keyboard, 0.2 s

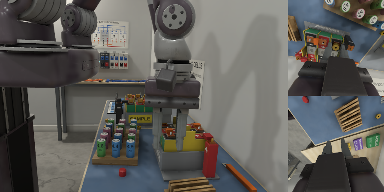R 52 170 373, 0 100 0, 100 0 -5, 32. L 77 216 662, 0 100 0, -16 0 99, 28. Base. Camera 349, 1 21 98, 100 -3 0

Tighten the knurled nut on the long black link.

L> q24
